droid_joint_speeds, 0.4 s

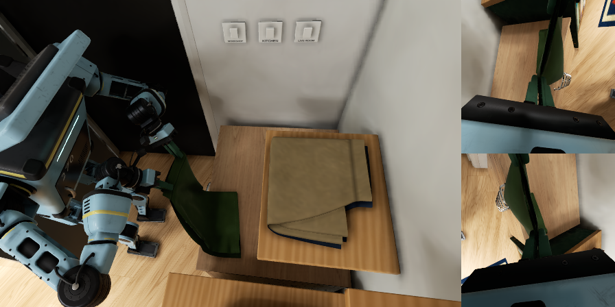R joints 106 32 -86 133 47 -92 7, 444 -64 945, 56 15 -82, 83 -1 56, 5. L joints 64 26 -45 135 34 -97 -29, 451 68 938, 53 -36 -77, -82 0 -57, 4. Torso joints 412. Base. Camera 795 -425 1817, -15 50 -86, 99 11 -10

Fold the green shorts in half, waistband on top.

[0.11, 0.10, 0.15, -0.07, 0.06, 0.17, -0.24, 1.00, 0.32, -0.14, -0.01, -0.08, -0.03, -0.27, 0.05, 1.00, 0.000, 0.000, 0.000, 0.000]
